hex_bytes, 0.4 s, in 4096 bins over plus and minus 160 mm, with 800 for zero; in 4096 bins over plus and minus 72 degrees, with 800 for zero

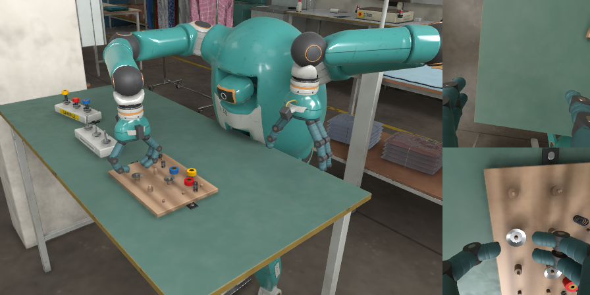R -211 486 878, 1 100 0, 77 -1 64, 36, tips 0 -27 129, 12 26 131, -12 26 131. L 182 392 801, 0 100 0, -74 0 67, 126, tips 0 75 145, 12 -74 147, -12 -74 147. Camera 531, 1 43 90, 100 -2 0

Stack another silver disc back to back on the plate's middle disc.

7FA7F881E800800800B78800800800800800800800800800800800800800800800000800800800800800800800800800
